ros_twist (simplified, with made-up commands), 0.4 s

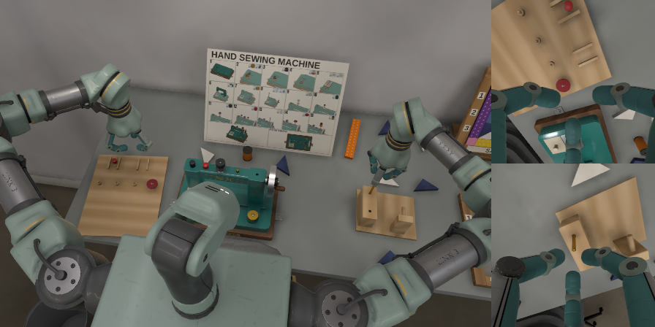R 487 -374 157, 0 0 -100, -82 -57 -1, 22, tips 0 -19 146, 17 10 146, -16 9 146. L 490 307 152, 0 0 -100, 98 18 0, 36, tips 0 31 134, 20 -12 133, -20 -12 132. Base. Camera -129 -91 1047, 56 7 -83, 14 -99 1

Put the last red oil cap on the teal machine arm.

right_twist: {linear: {x: 0.000, y: 0.000, z: 0.000}, angular: {x: 0.00, y: 0.00, z: 0.00}}
right_gripper: {position: 0.022}
right_thumb: {thumb_x: 0.000, thumb_y: 0.000, thumb_z: 0.000}
right_index: {index_x: 0.000, index_y: 0.000, index_z: 0.000}
right_middle: {middle_x: 0.000, middle_y: 0.000, middle_z: 0.000}
left_twist: {linear: {x: 0.040, y: 0.138, z: -0.117}, angular: {x: -0.01, y: 0.01, z: -0.69}}
left_gripper: {position: 0.025}
left_thumb: {thumb_x: 0.000, thumb_y: -0.013, thumb_z: 0.001}
left_index: {index_x: -0.005, index_y: 0.002, index_z: 0.000}
left_middle: {middle_x: 0.005, middle_y: 0.002, middle_z: 0.000}
cmd_vel: {linear: {x: 0.000, y: 0.000}, angular: {z: 0.000}}
